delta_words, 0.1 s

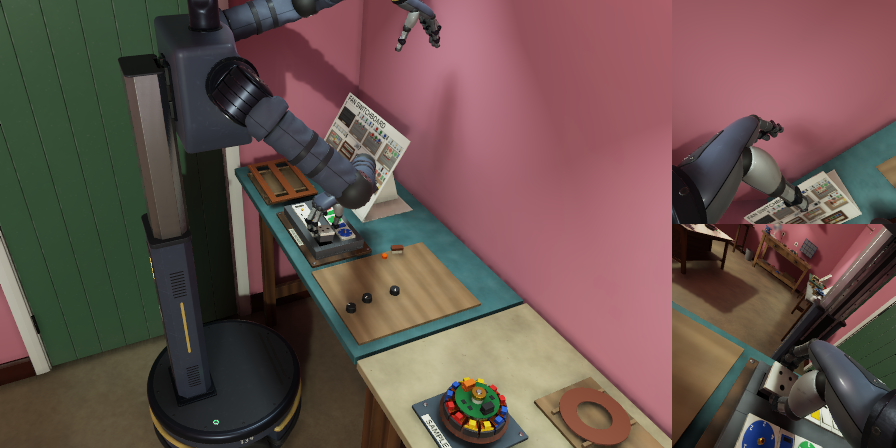R -5 977 1368, -11 98 -17, -90 -17 -40, 36, tips 15 21 124, 24 72 125, 6 73 125, -10 43 56, -22 42 51. L 237 482 1551, 0 100 0, -91 0 -41, 96, tips 15 12 123, 21 -106 124, 4 -106 125, -13 -107 122, -28 -104 102. Base. Camera 1853, 2 57 82, 100 -3 0

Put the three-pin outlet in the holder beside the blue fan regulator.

R right 0 tipaway 0 close 15t502523494i499488497m500490497r500500500l501499501 L right 0 B500500500
